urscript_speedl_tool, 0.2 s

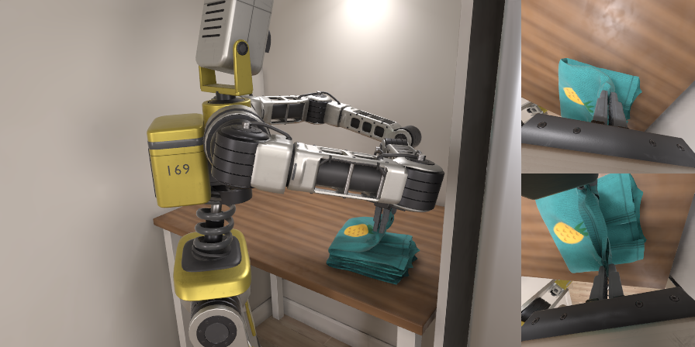R 276 485 984, -11 99 10, 87 15 -48, 4. L 341 485 1097, -14 99 6, 87 15 -48, 5. Base. Camera 1424, -2 31 95, 100 6 0

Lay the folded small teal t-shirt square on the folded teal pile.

speedl(in_tool([-0.001, 0.029, 0.029, -0.04, -0.03, 0.00]), a=5) # right
rq_move(255) # right
speedl(in_tool([0.001, 0.036, 0.029, 0.00, 0.00, 0.00]), a=5) # left
rq_move(255) # left
set_base([0.000, 0.000, 0.00])
